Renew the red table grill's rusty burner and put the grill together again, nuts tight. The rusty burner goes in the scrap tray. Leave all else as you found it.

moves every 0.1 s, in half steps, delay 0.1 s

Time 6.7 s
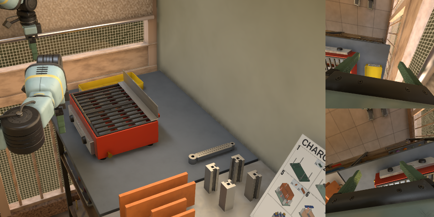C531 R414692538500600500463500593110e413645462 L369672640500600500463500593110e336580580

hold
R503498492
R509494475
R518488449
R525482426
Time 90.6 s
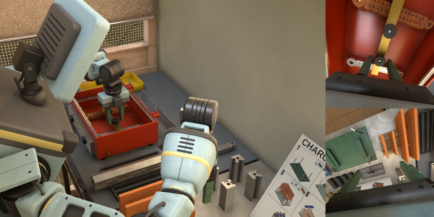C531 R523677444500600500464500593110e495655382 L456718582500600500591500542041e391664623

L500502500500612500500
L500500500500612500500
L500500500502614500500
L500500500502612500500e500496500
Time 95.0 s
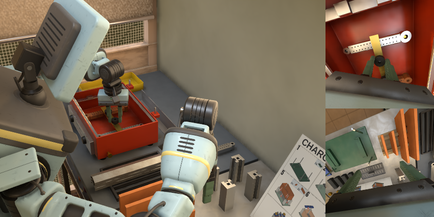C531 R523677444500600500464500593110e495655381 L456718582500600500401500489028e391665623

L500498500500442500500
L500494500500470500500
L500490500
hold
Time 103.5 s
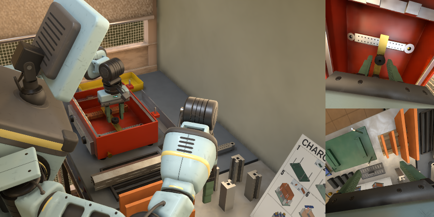C531 R523677444500600500464500593110e495655381 L456716582500600500409500459041e391664623

L500502500500584500500
L500500500500606500500
L498500500500612500500
L500502500500612500500e500496500
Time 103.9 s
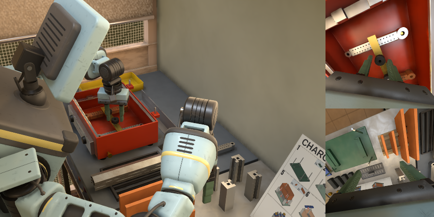C531 R523677444500600500464500593110e495655381 L456716582500600500402500522041e391664623

L500502500500612500500
L500500500502614500500
L500502500502612500500
L500502500500612500500
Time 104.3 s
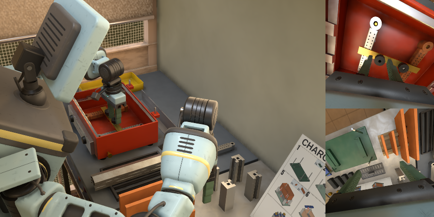C531 R523677444500600500464500593110e495655381 L456716582500600501450500587041e391664623

L500502500500612502500e502496500
L500500500500612500500
L500500500500612500500
L500502500500614500500
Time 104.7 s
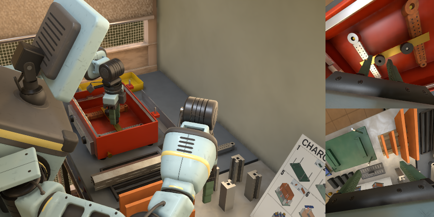C531 R523677444500600500464500593110e495655381 L456717582500600500530500595041e391664623

L500500500502612500500e502498500
L500500500502612500500
L500500500500612500500
L500502500500612500500e498498500
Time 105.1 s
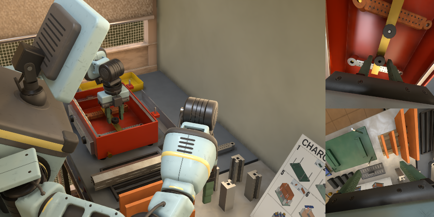C531 R523677444500600500464500593110e495655382 L456717582500600501591500542041e391664623

L500502500500612500500
L500500500500612500500
L500502500500612500500
L500500500500612500500e502500500
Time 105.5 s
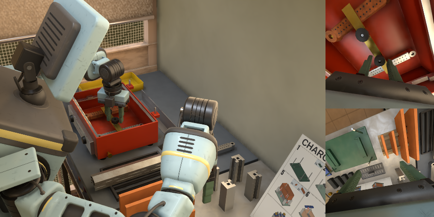C531 R523677444500600500464500593110e495655381 L456717582500600500592500461041e391665623

L500500500500612500500
L500500500500612500500
L500500500500612500500e500498500
L500502500500598500500
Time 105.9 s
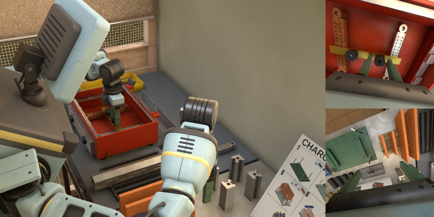C531 R523677444500600500464500593110e495656382 L456717582500600500534500406041e391665623

L500500500500572498500
L500502500500542500500
L500500500500518500500
hold
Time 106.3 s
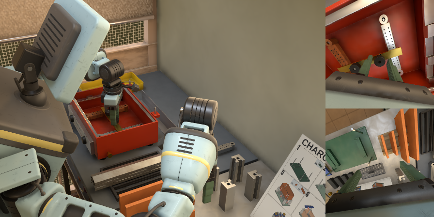C531 R523677444500600500464500593110e495655382 L456717582500600500488500401041e391665623

hold
L500500500500498500460
hold
hold
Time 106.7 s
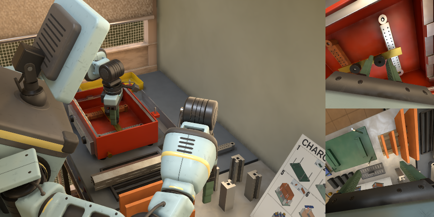C531 R523677444500600500464500593110e495655382 L456717582500600500488500401031e391665623

hold
L500500500500490500500
L500500500500474500500
L500500500500446500500e500496500
